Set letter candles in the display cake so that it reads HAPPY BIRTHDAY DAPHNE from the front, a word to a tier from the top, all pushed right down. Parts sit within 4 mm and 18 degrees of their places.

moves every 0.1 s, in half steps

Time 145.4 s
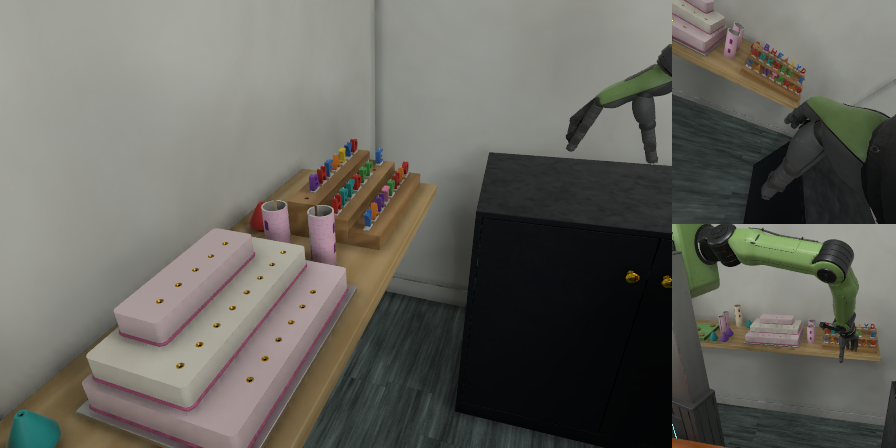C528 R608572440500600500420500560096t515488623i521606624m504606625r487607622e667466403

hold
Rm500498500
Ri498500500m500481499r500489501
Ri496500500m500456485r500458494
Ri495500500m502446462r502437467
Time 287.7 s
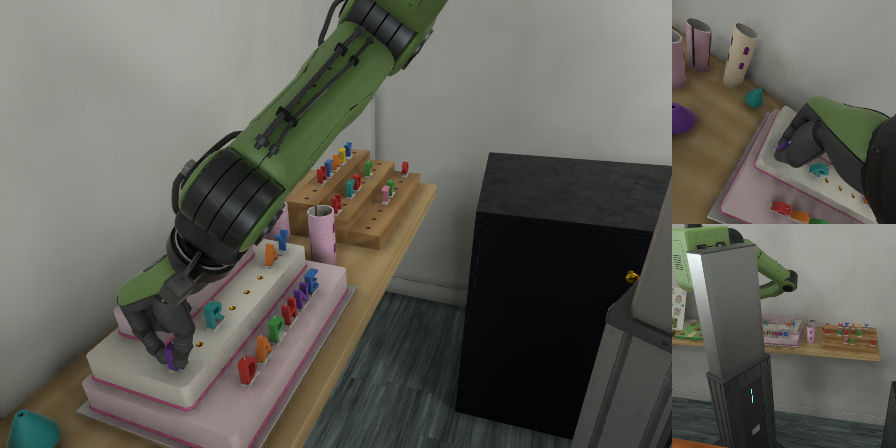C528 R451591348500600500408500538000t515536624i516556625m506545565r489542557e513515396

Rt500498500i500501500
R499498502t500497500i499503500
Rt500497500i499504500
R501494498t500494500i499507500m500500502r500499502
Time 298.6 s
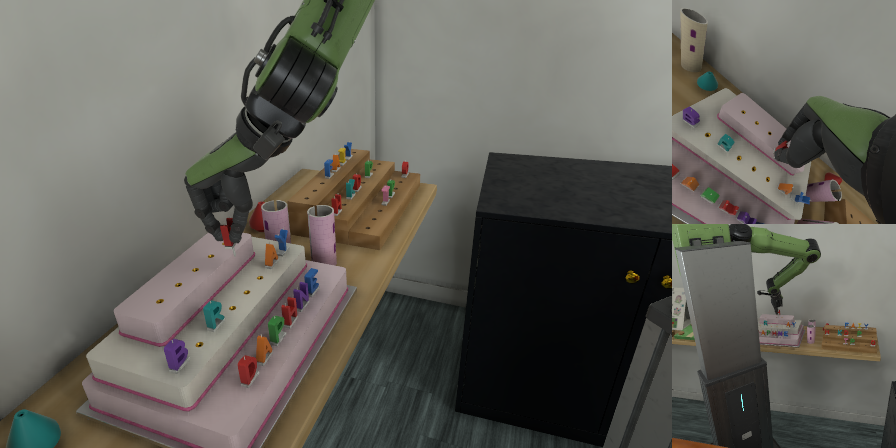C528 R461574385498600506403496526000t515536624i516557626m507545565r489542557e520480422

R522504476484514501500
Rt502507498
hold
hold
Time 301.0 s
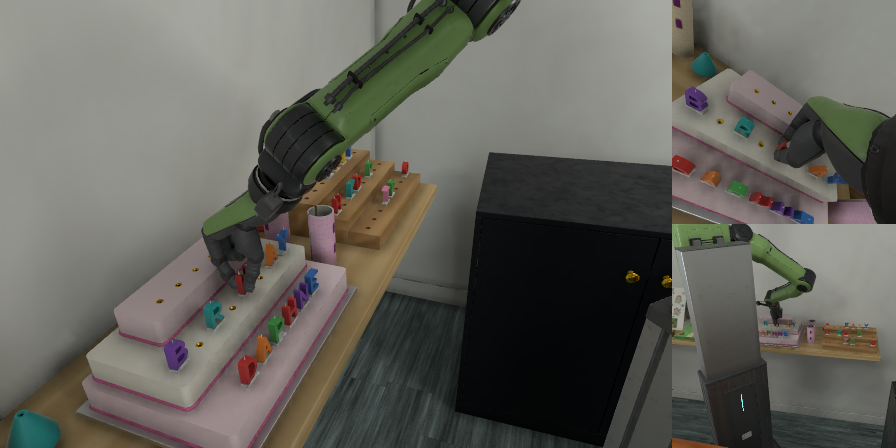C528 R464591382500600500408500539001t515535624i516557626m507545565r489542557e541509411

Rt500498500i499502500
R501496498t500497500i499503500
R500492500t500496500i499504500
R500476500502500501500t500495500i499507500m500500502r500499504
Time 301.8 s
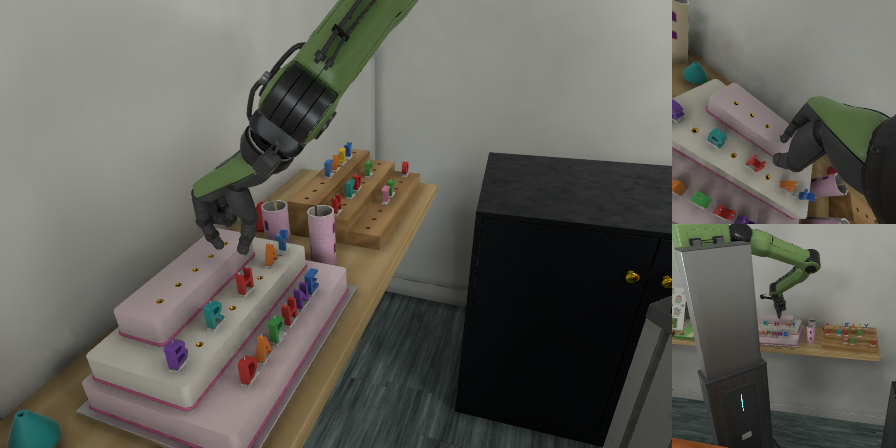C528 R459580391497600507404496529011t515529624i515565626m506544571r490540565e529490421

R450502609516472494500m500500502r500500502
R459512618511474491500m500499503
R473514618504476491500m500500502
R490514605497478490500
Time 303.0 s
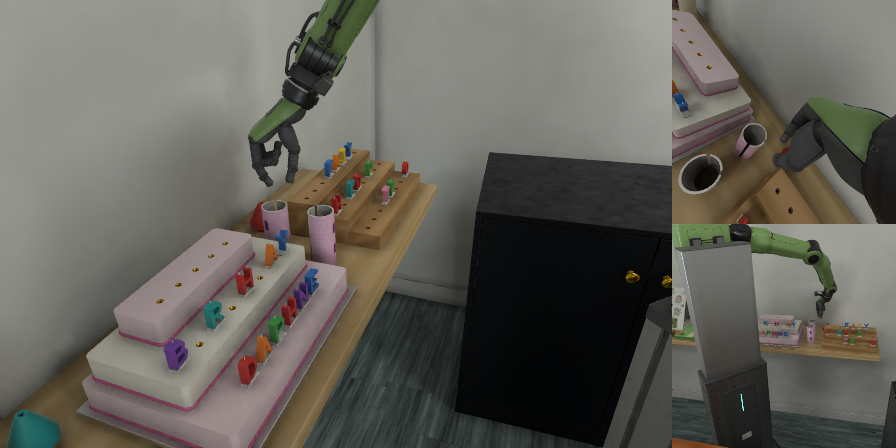C528 R470583450509600495401508491011t515529625i515565626m506544574r490540566e525481423

R612506571491502506500
R612506564497504508500
R606508555500506507500
R586506541503508507500
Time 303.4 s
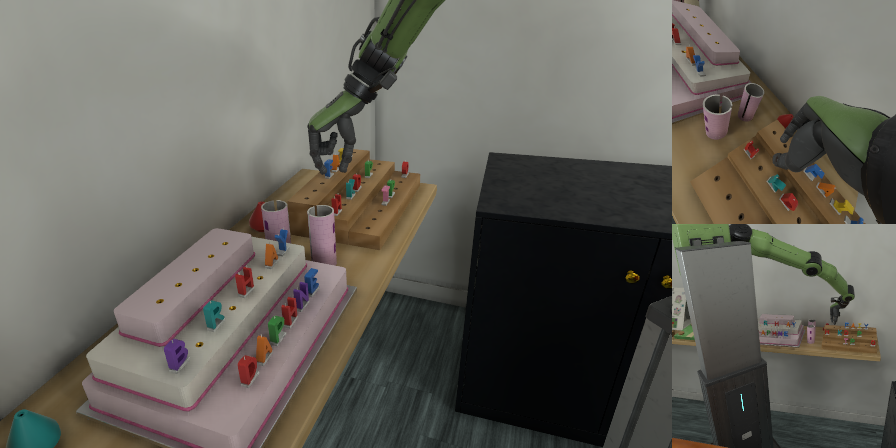C528 R496585465502600492400502495011t515529625i515565626m506544574r490540566e536492421

R559504527
R530502513503502500500
R509500504
hold
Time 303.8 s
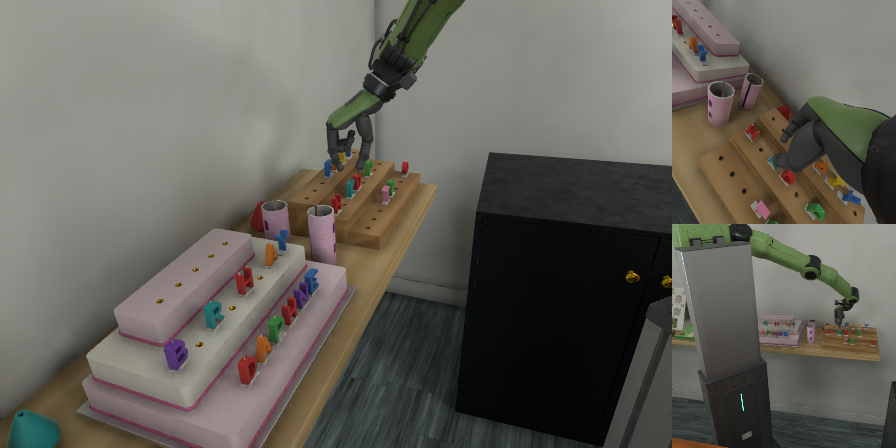C528 R502585468502600493400501496011t515529625i515565626m506544574r490540566e539496419

hold
B500500498
B500500489
B500500473
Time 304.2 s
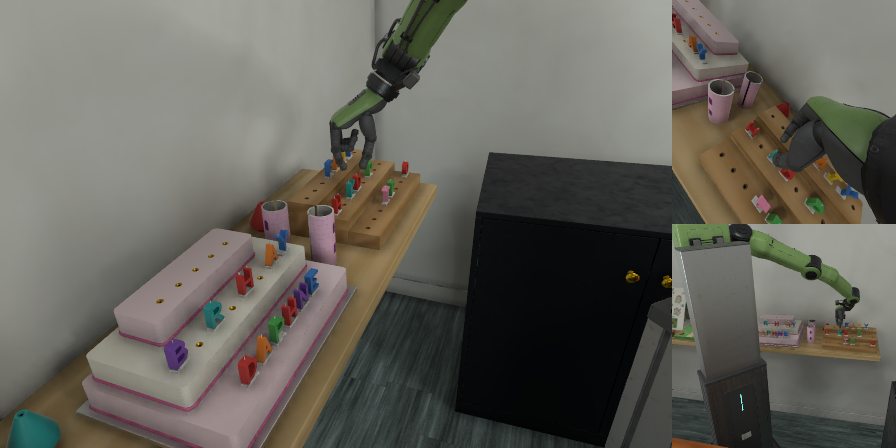C528 R505585470502600493400502498011t515529625i515565626m506544574r490540566e540495420

R503500502 B500500462
B500500463
B500500477
hold
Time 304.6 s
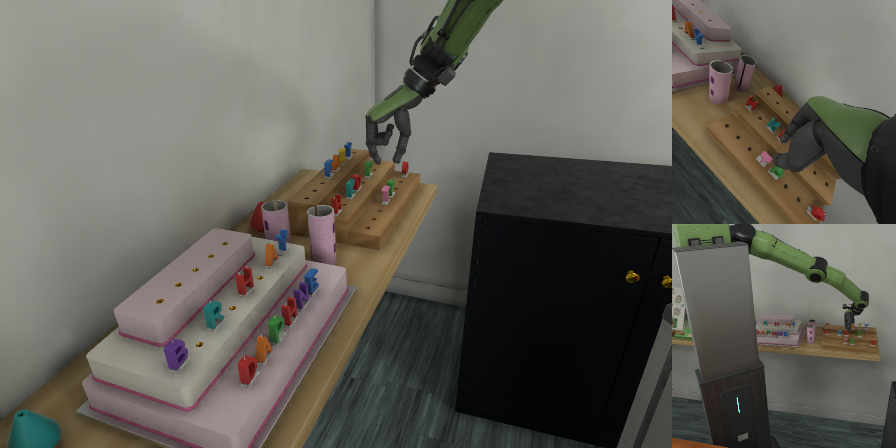C528 R520585476501600493400501508011t515529625i515565626m506544574r490540566e551495422

R494500498500500500500
R495500497
hold
hold
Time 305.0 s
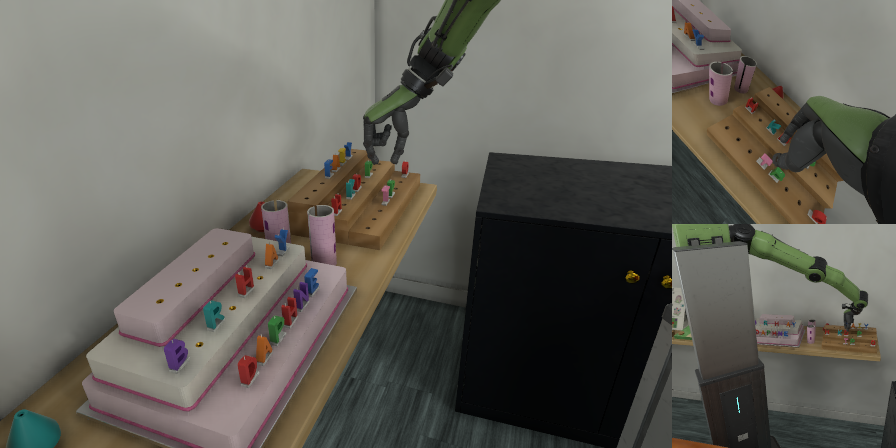C528 R519585475501600493400501507011t515529625i515565626m506544574r490540566e551495422

R502502501
R500512500501506498500
R500528497503514500500
R501544498506522499500
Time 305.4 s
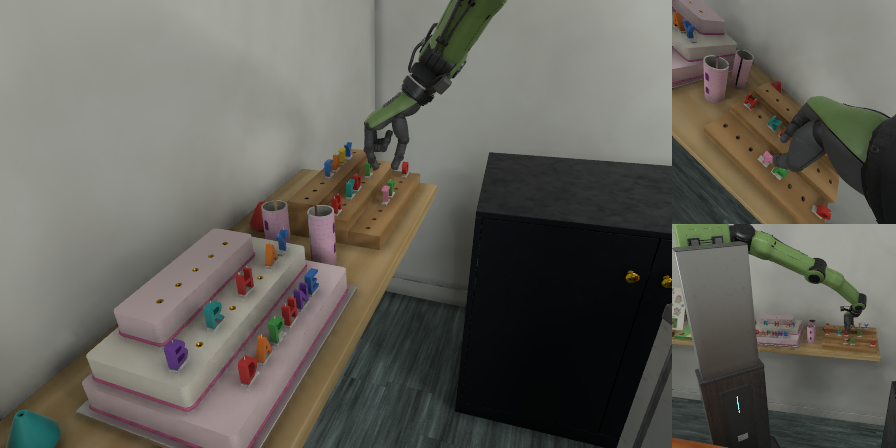C528 R519590475501600494401502515011t515529625i515565626m506544574r490540566e551497422

R501554498506528499500
R501554498507528500500
R500550500507526500500
R500540500507522500500
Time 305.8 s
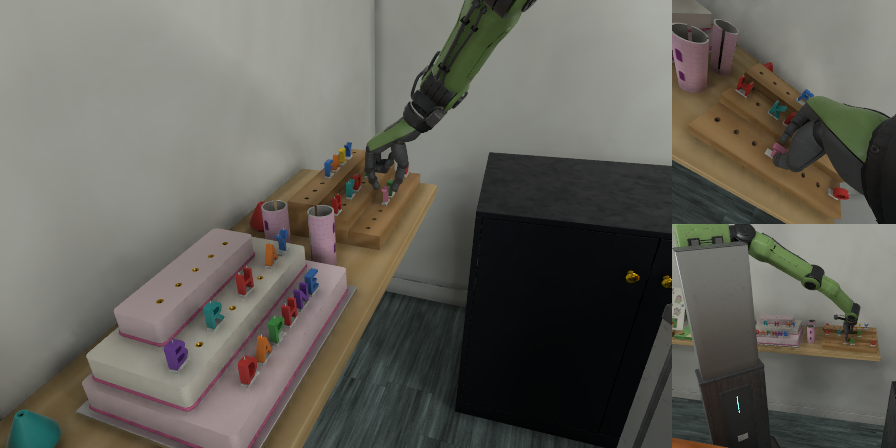C528 R519601475500600499406501534011t515529625i515565626m506544574r490540566e552504418

R500530500504516501500
R500516500503508500500
hold
R500500500500500500500
hold
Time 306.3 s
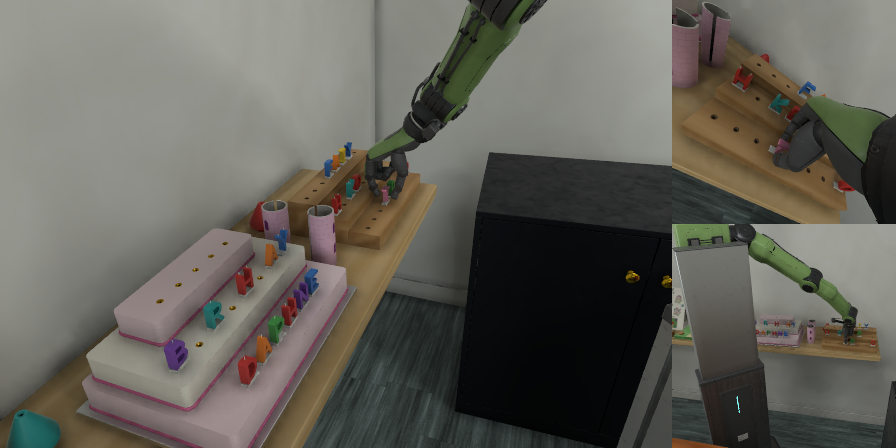C528 R519604475500600501408500540011t515529625i515565626m506544574r490540566e552507416

Rt500505500i501494500
hold
Rt500505500i501493500
Rt500505500i500494500
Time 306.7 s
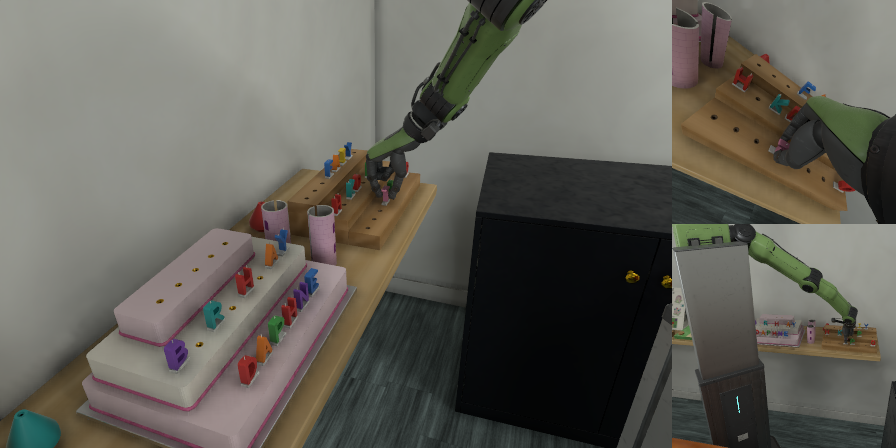C528 R519604475500600501408500540003t515533625i516559626m506544574r490540566e552507416

Rt500505500i500494500
Rt500501500
Rt500505498i501494497m500500499r500500499
Rt501508497i502491496m500500497r500500497
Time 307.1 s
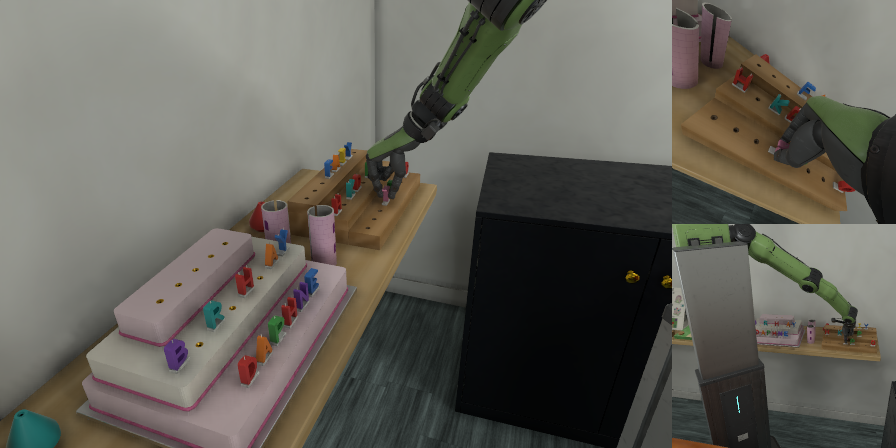C528 R519604475500600501408500540000t515535625i516556626m506544574r490541565e552507416

R500498500
R500486500498494499500t500510498m500500497r500500497
R499470502496486499500t501509498i501492498m500500497r500500497
R500452503493478500500m500500497
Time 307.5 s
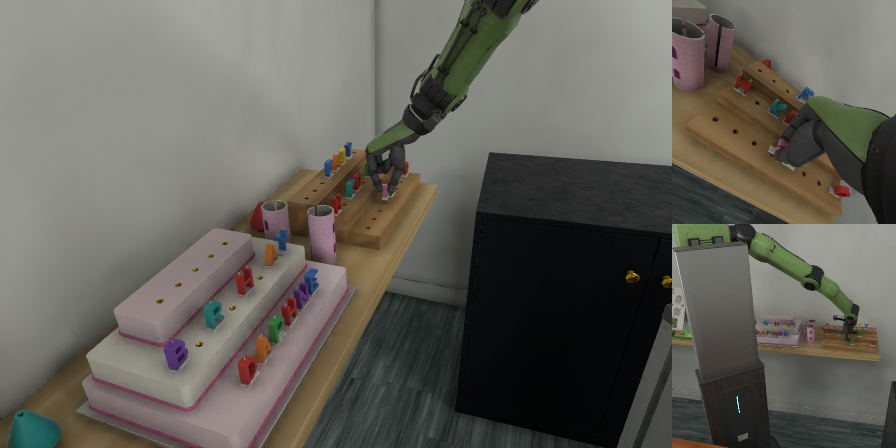C528 R519600475500600498406501533000t515536625i516556626m506544570r490541561e552504417

R498436503490470500500i501491497m500500497r500501497
R480426493489462502500
R461424480486456502500m500500497r500501498
R429438458487454501500
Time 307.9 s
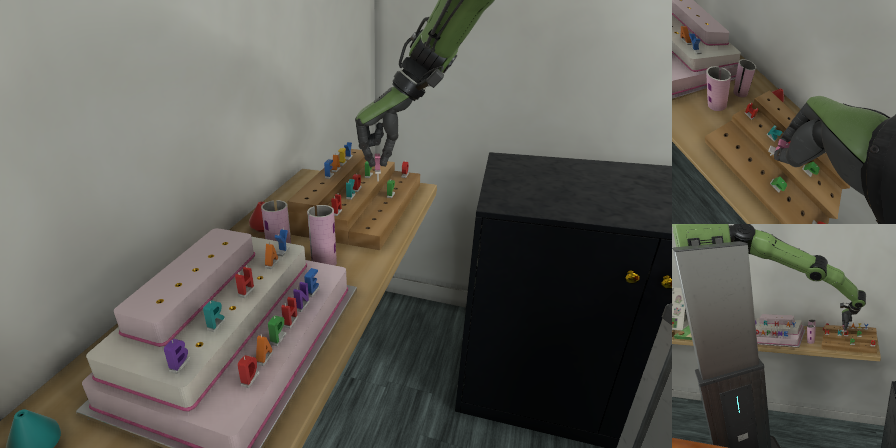C528 R513584472501600490400502504000t515536625i516556626m506544566r490542558e550494423

R403456440488458499500
R395472427491464499500
R396482418493468500500
R402488410494472498500
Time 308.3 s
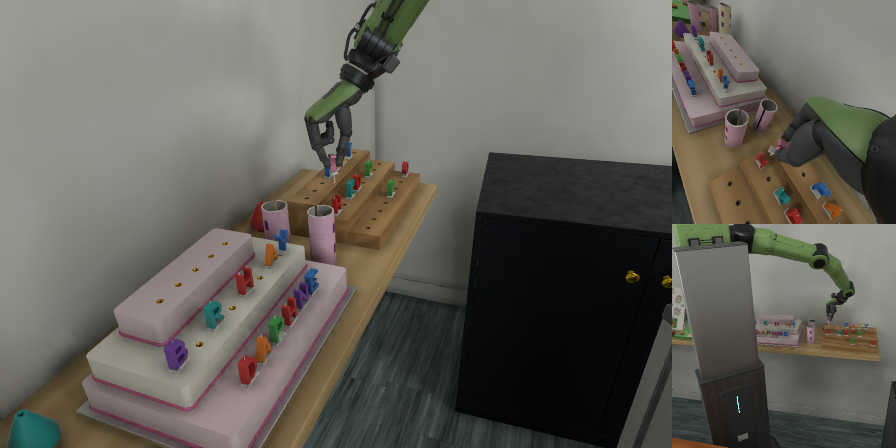C528 R491579455506599485403502476000t515536625i516556626m506544565r490542558e540483427

R412492402495474497500
R425500394497480498500
R433506390498484499500
R440512394503492502500
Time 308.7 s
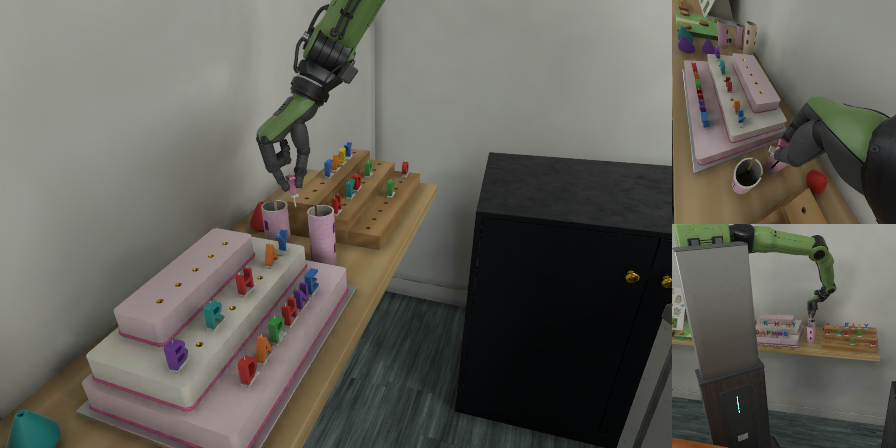C528 R477579435510598484407504463000t515536625i516556626m506544565r490542558e530476428

R442514408510500507500
R443512431518508510500
R447506453524512512500
R452500467528512512500
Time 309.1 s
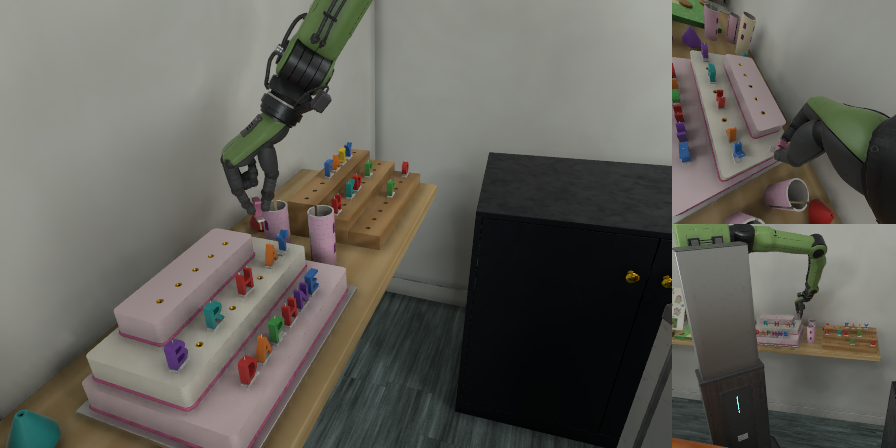C528 R463582419502600499405502469000t515536625i516556626m506544565r490542558e527474427

R458494473531514512500
R464488475531516512500
R470478474528520512500
R475470458524528514500
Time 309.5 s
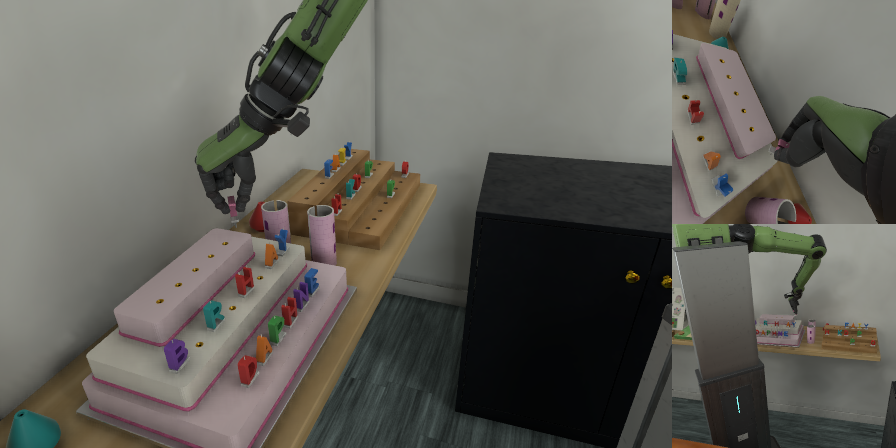C528 R456579414496598519402499480000t515536625i516556626m506544565r490542558e526475427

R484462440516536519500
R500466412499548519500
R514478390483556517500
R521496383471554509500
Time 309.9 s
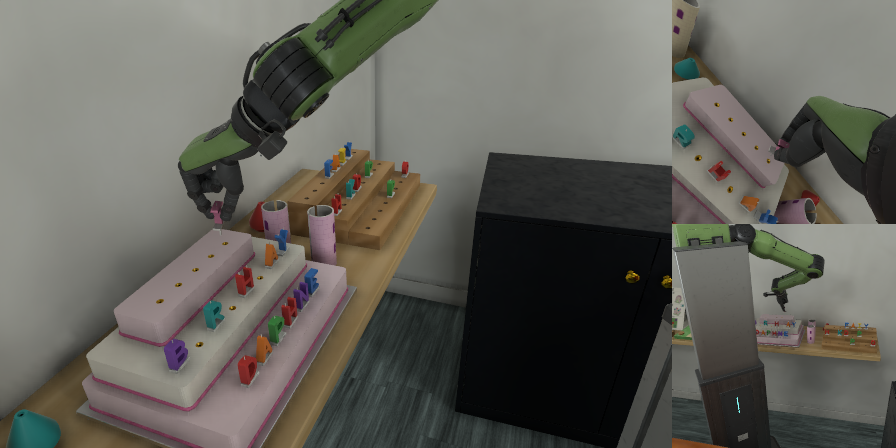C528 R456572392491598519403487520000t515536625i516556626m506544565r490542558e538495423

R524506390470548501500
R522510416475538494500
R520512441480526493500
R512510469489514495500
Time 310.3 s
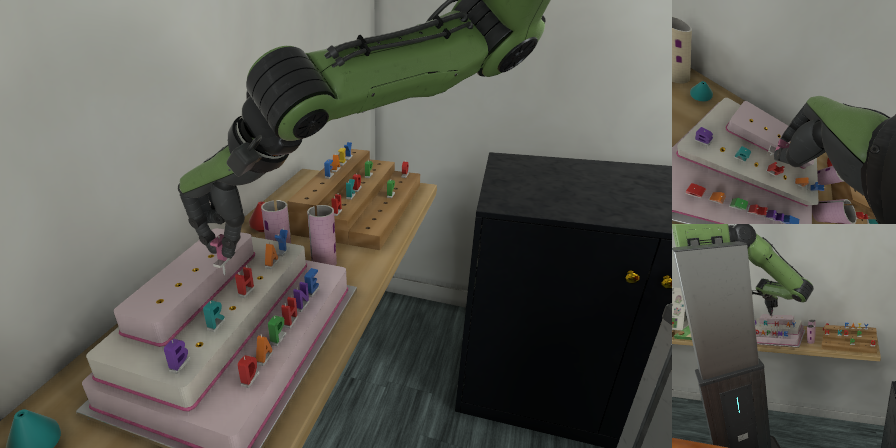C528 R461574375497600503411495545000t515536625i516556626m506544565r490542558e546519406

R504504491497504498500
R503502500
hold
hold
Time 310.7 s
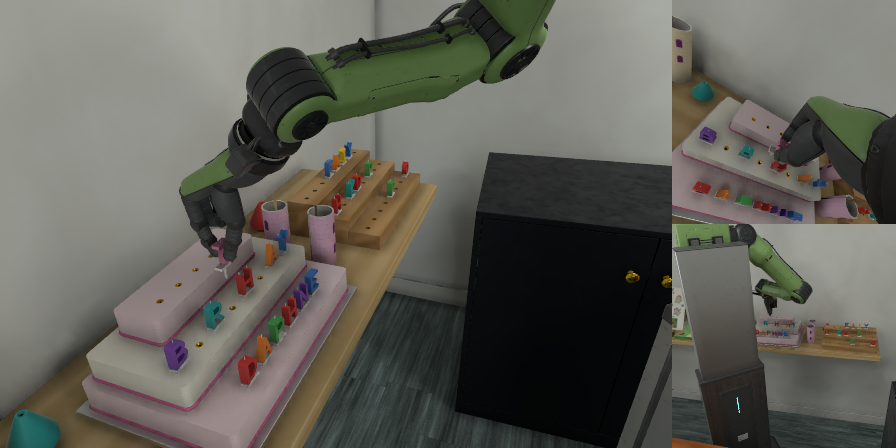C528 R462574375497600503411496546000t515536625i516556626m506544565r490542558e547521405

hold
R502522501498498499500
R500544503497496498500
R500546503497496498500
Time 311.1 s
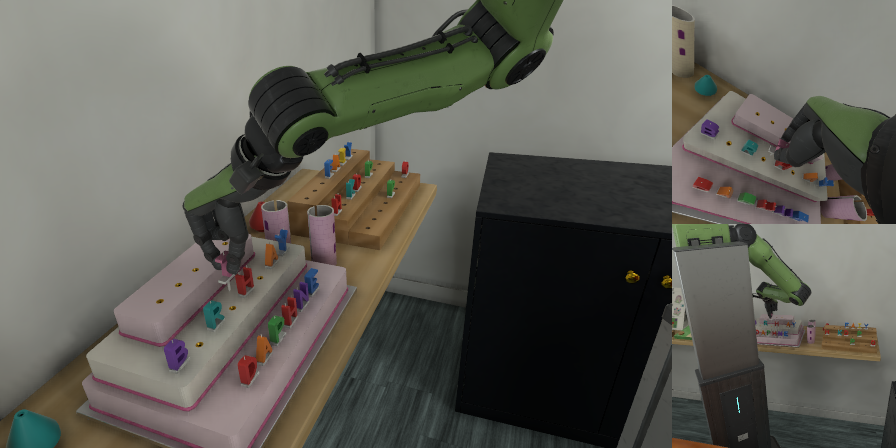C528 R462580375499600501410498544000t515536625i516556626m506544565r490542558e548522403

R500536500497496498500
R500528500498496499500
R500524500498496499500
R498522499
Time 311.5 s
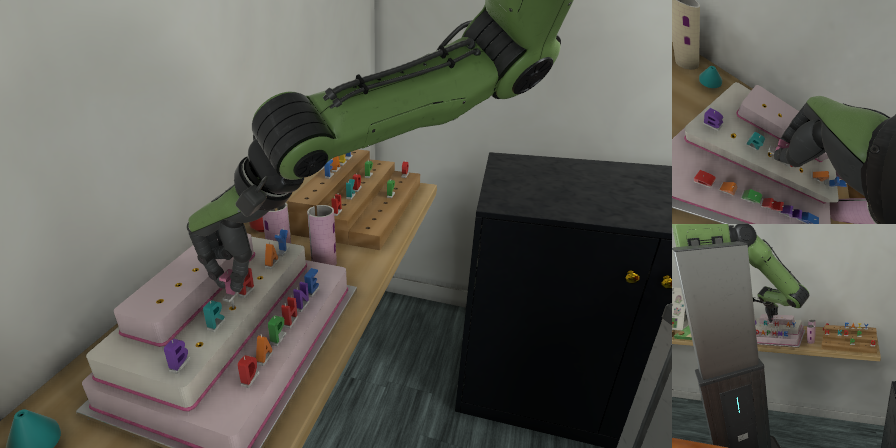C528 R462587375500600500409500542000t515536625i516556626m506544565r490542558e549524400

R499520502498498499500
R499520502
R500520500498496499500
hold
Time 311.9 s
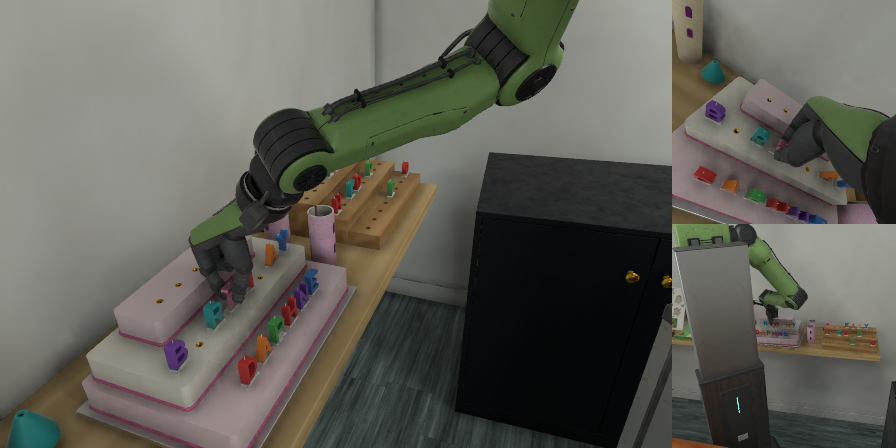C528 R462591375500600499408501540000t515536625i516556626m506544565r490542558e550526398

R500504500
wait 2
R500500500t501507498i501494499m500500499
R500498500t500502499i500498499
Rt500499500i500501500m500500501
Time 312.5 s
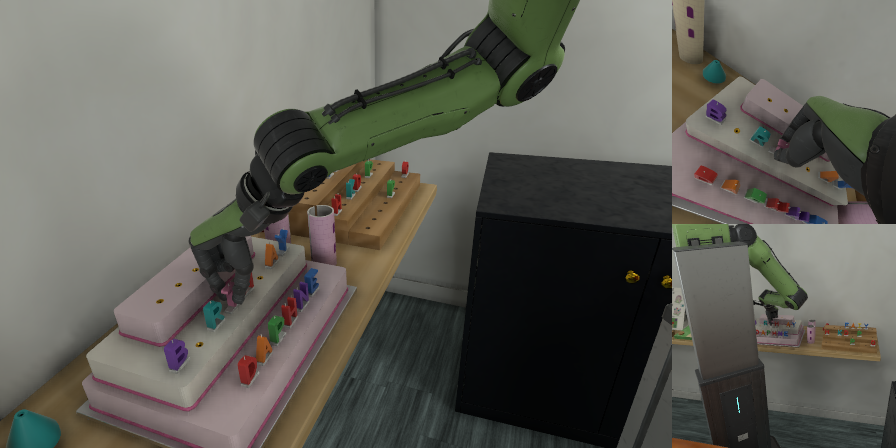C528 R462591375500600499408501540000t515535625i516557626m506544565r490542558e550526398

R499498502t500498500i500502499m500500501
R500496500500500500500t500497500i500503500
R500492500t500496500i499504500
R500476500502504501500t500495500i499507500m500499503r500499504
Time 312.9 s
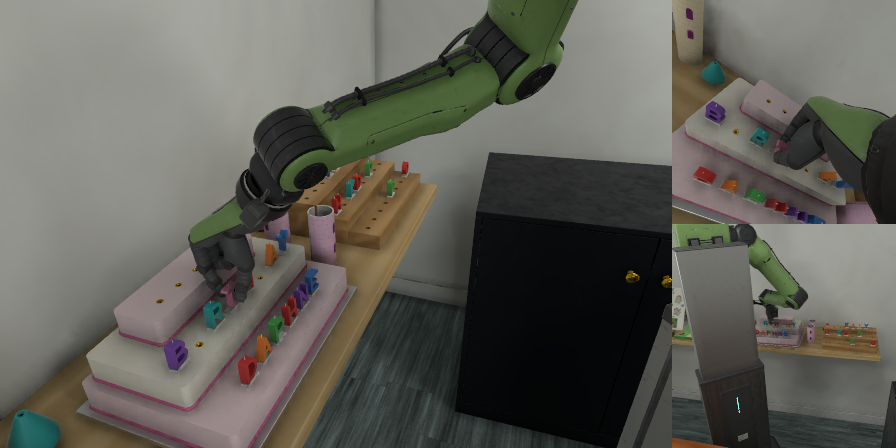C528 R462589375500600499408500540006t515531625i516560626m506544566r490542558e550526399

R504458505504506501500m500499505r500499505
R511448532513506499500m500500505r500499505
R521452568523502494500i500501500m500500505r500499504
R530474597532496489500m500500502
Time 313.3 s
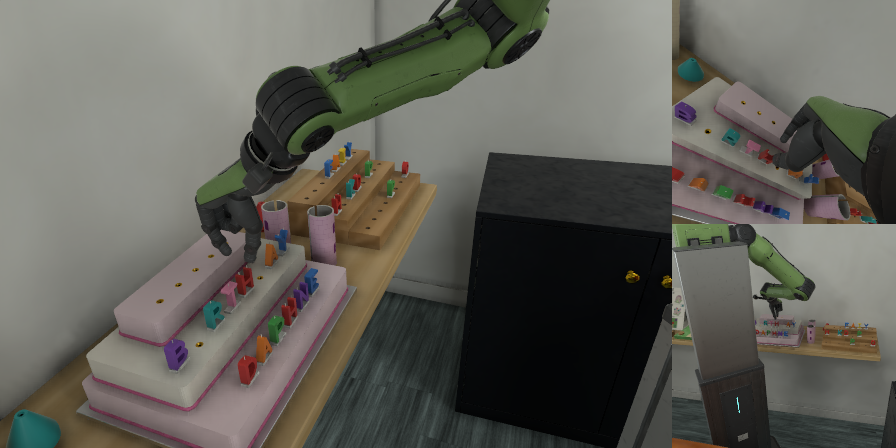C528 R464580383501600509410497543011t515528625i515565626m506543572r490540564e547517408

R533494613535492485500m500500502r500500502
R536504620534492482500
R537508618533492481500
R538512620531490480500
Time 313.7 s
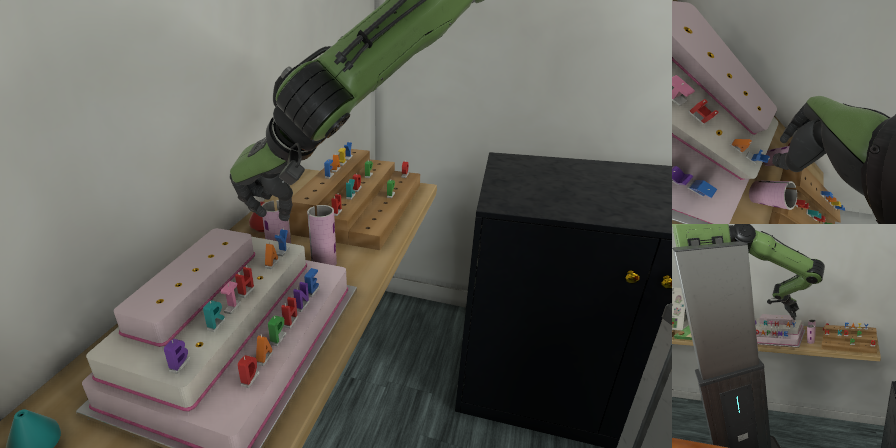C528 R473580413512592537406498535011t515528625i515565626m507543574r490540566e544499421

R540514621527488480500m500500501
R540516621520488482500
R540520621514490483500
R542528622502492487500
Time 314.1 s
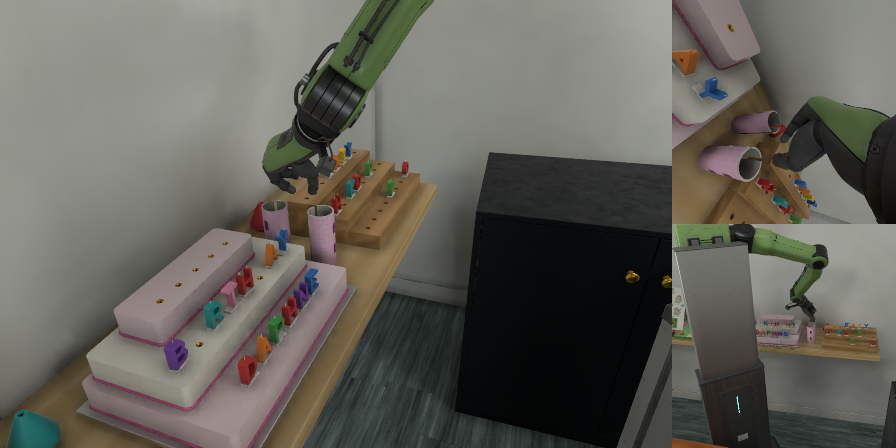C528 R480583437519584550404505528011t515528625i515565626m507543574r490540566e539484427

R543532620486494492500
R542526617474500499500
R543514613466506503500
R547502601460514509500
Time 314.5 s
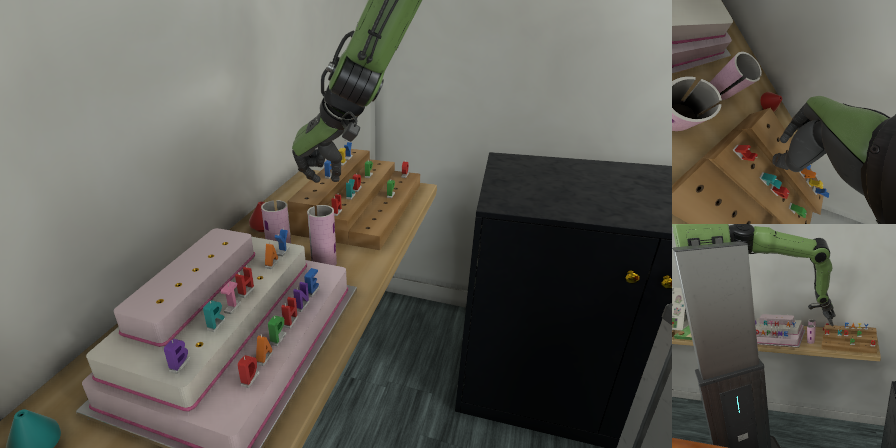C528 R491589466521593532404513527011t515528625i515565626m507543574r490540566e537478428

R551490584460518511500
R548484560469518510500
R539484539477514508500
R521490519488508504500
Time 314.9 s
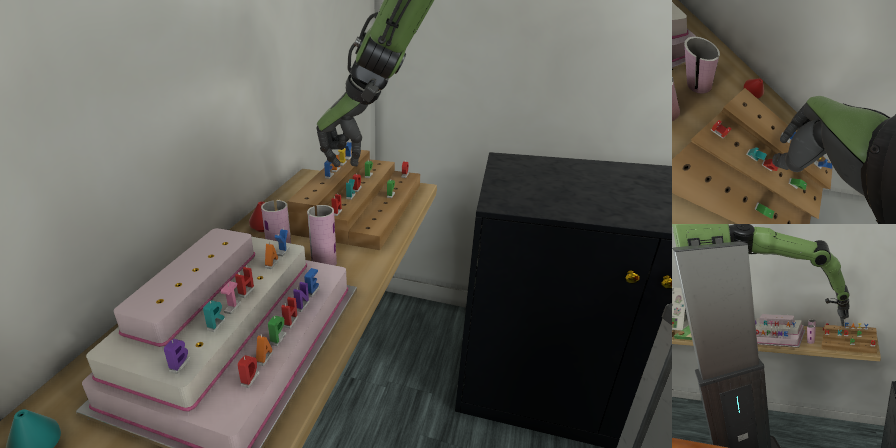C528 R500586477517598508407513535011t515528625i515565626m507543574r490540566e541480428

R507496505
hold
hold
B500500499
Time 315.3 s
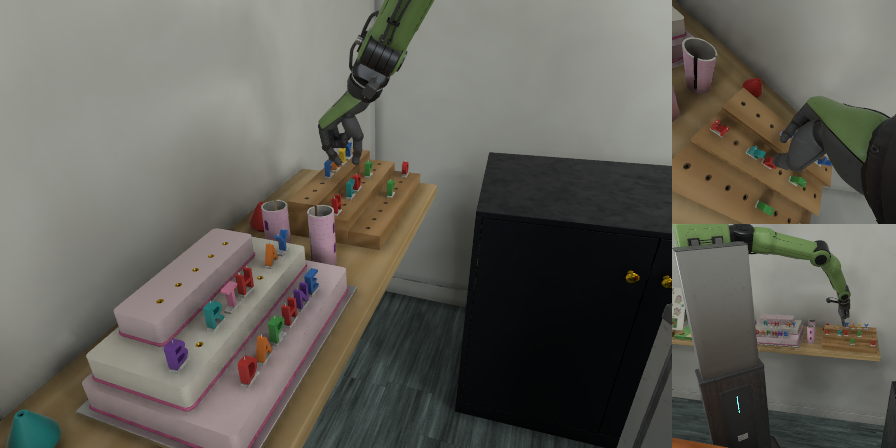C528 R500586477517598508408514536011t515528625i515565626m507543574r490540566e541480428

B500500495
B500500490
B500500490
hold
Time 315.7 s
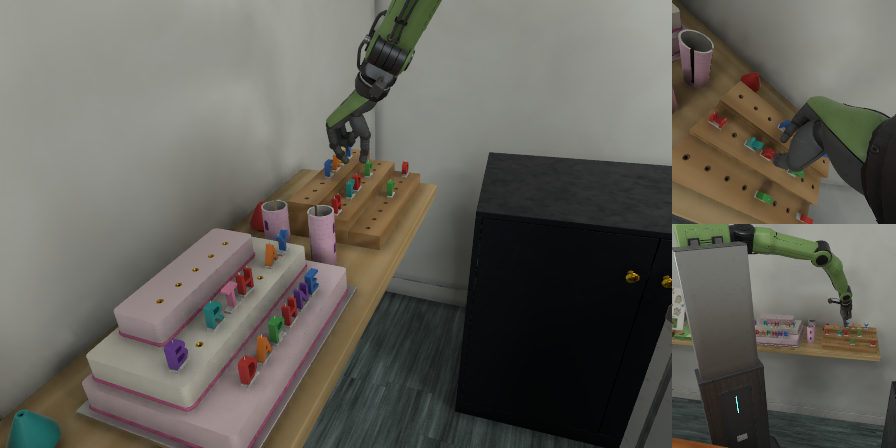C528 R504586479518598507408514538011t515528625i515565626m507543574r490540566e544480429

hold
hold
R500504500502506501500
R500508500504512501500
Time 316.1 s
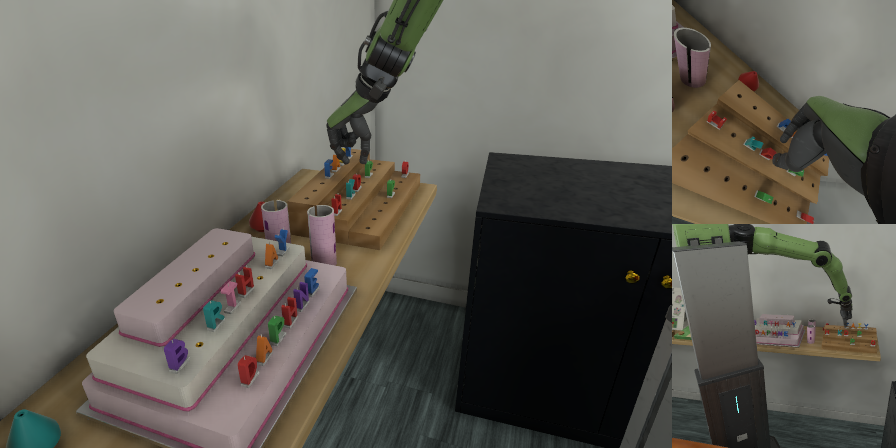C528 R504587479517598508409513541011t515528625i515565626m507543574r490540566e544480429

R501510498506516502500
R500512497508514503500
R500516497505498506500
R500520497503482507500
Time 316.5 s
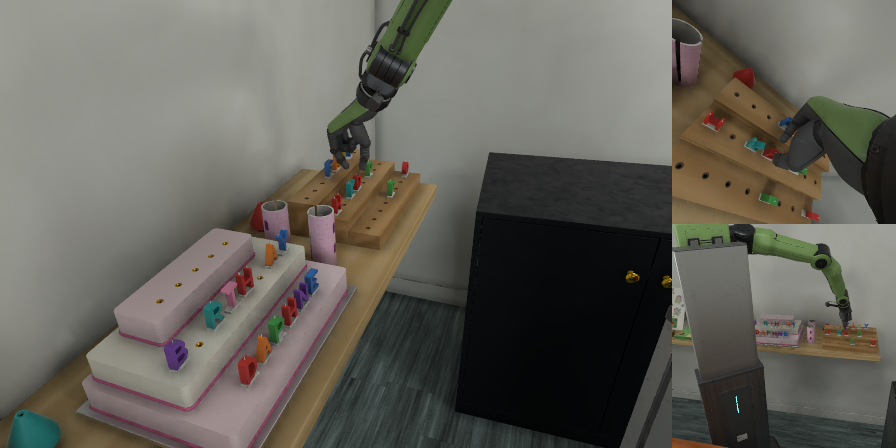C528 R503590479515598511410508544011t515528625i515565626m507543574r490540566e546483428

R502530497501482508500
R503538500503488510500
R501536498506494509500
R498530499505498506500
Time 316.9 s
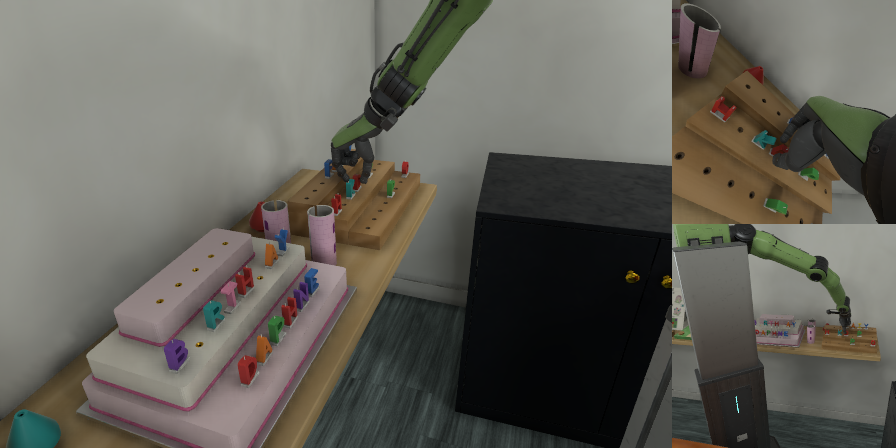C528 R504597478507599515407501537011t515528625i515565626m507543574r490540566e550495423

R500518497
R500506500502502501500
hold
R503500500
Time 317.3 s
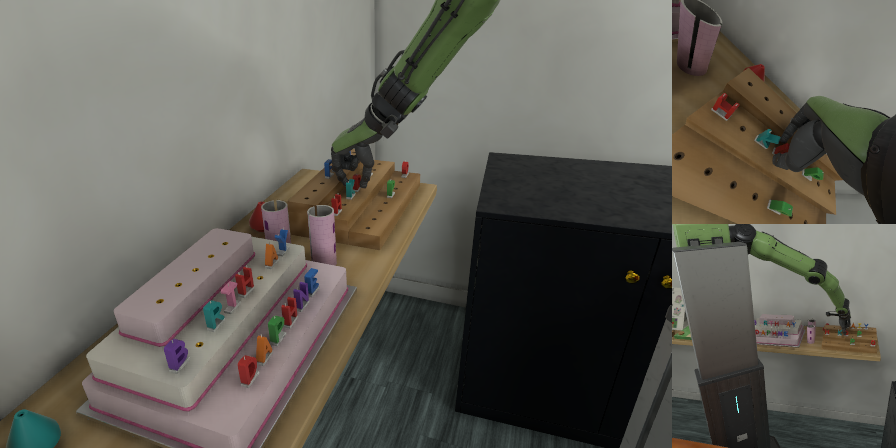C528 R504599478507599516407500537011t515528625i515565626m507543574r490540566e550498422

Rt500506500i500495500
Rt500507500i500494500
R500498500t500506500i500494500
Rt500506500i501494500
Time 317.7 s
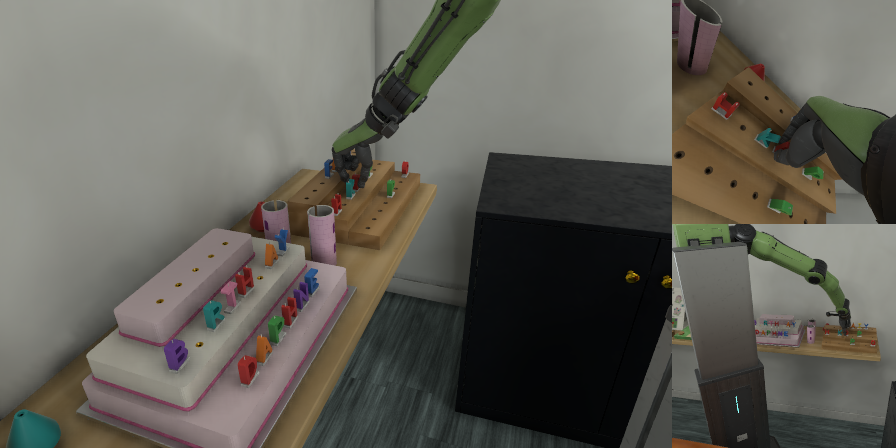C528 R504599478507599516407500537001t515535625i516559626m507543574r490540566e550498422

Rt500506500i501494500
Rt500502499i500497499
R500500497t501506497i501494497m500500499r500500499
Rt501509497i501492497m500500497r500500497
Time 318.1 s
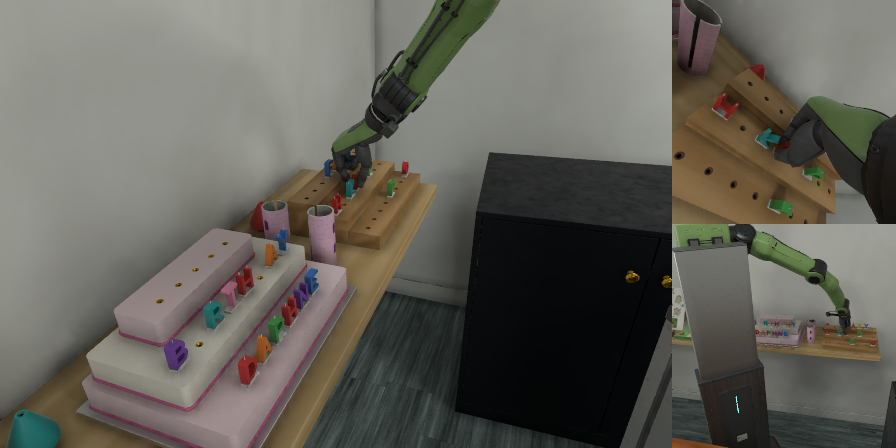C528 R504599478507599516407500537000t515536625i516557625m507543574r490540565e550498422

R500496500
R499486502498500499500m500500497r500500497
R497474500498500496500m500500497r500500497
R496460502496506492500m500500497
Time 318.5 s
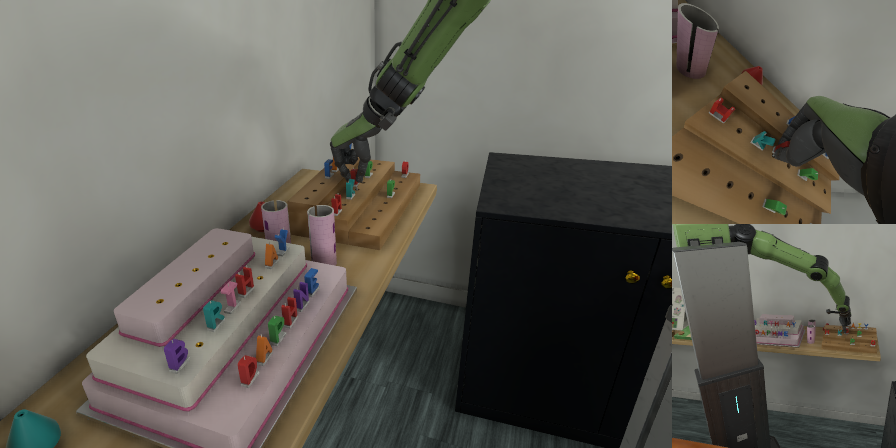C528 R503595479509599514408503538000t515537625i516557626m507543570r490540561e550494424

R493452503494510491500m500500497r500501497
R493452503490504490500
R488456499490494490500m500500497r500501498
R457472482502476490500
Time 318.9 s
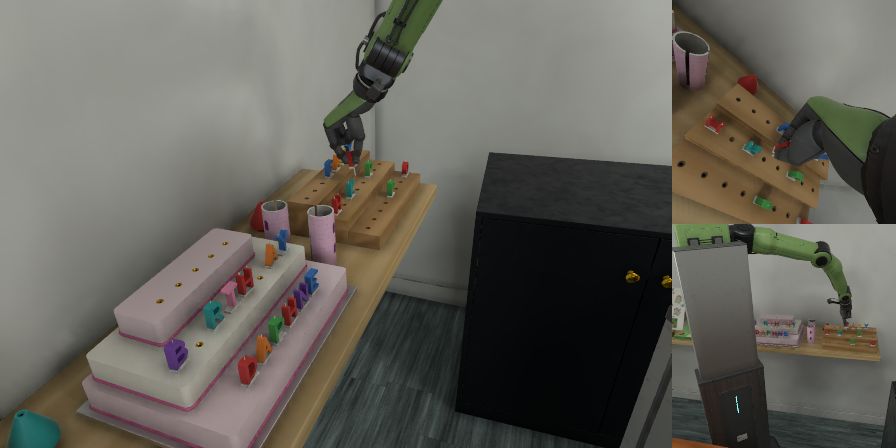C528 R501585479516598509408512537000t515537625i516557626m507544566r490542558e544481428

R423488461518462488500
R416498441527466490500m500501498r500501499
R426504428529474493500
R445502415528480495500
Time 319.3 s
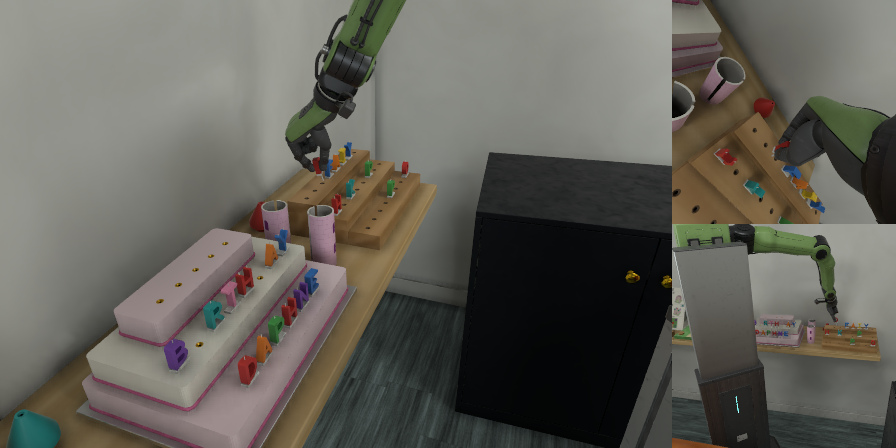C528 R484585466518593532402513517000t515537625i516557626m507545564r490542557e535475429

R463498403526482494500
R475492390523482494500
R478484377517484497500e491496499
R480478376507486500500e487492498
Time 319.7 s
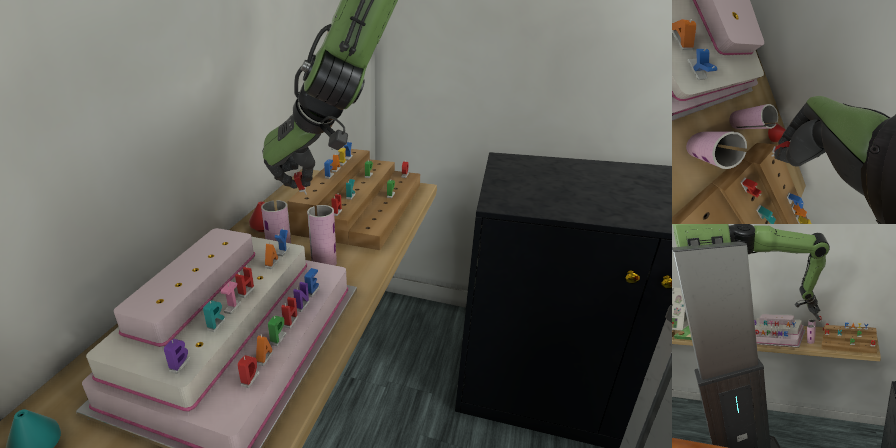C528 R479583445516587547401514508000t515537625i516557626m507545564r490543557e530473429

R480474379496490502500
R475468382486502510500
R474462387477518518500
R485458392473532525500
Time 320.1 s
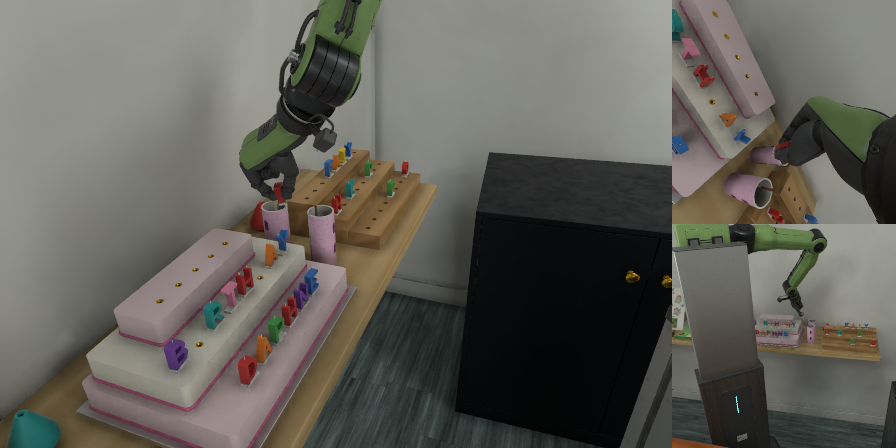C528 R473575416509592537401506512000t515537625i516557626m507545564r490543557e523469428

R500456402470542525500
R511464425472540522500
R515476447479530517500
R511488474487518508500
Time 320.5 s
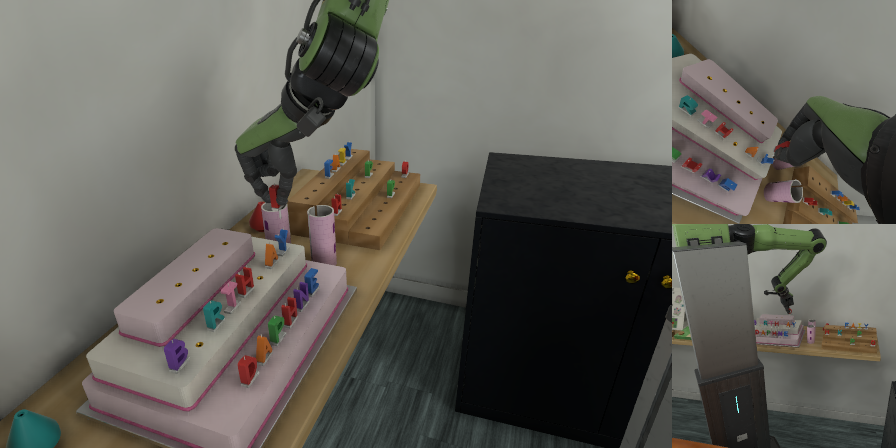C528 R475569401503598519407496535000t515537625i516557626m507545564r490543557e523469428

R505496493
Re506504502
Re519512504
Re521514505
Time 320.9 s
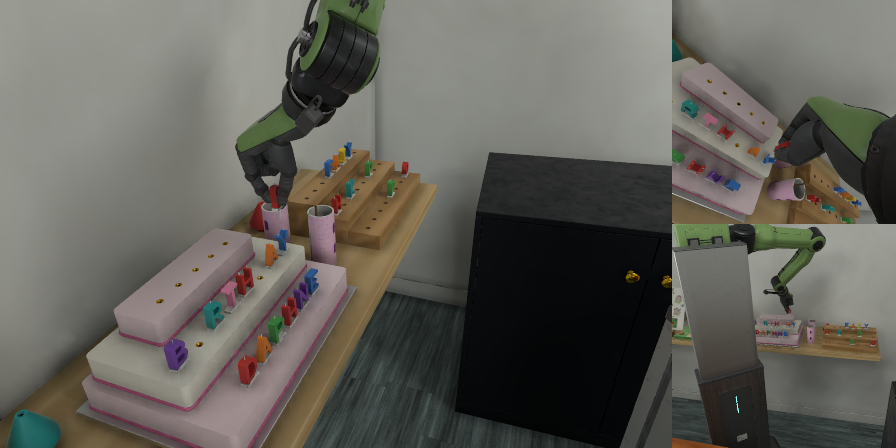C528 R475569400503598517408496538000t515537625i516557626m507545564r490543557e520467427

Re524514504
Re524514504
Re524514504
B500500505
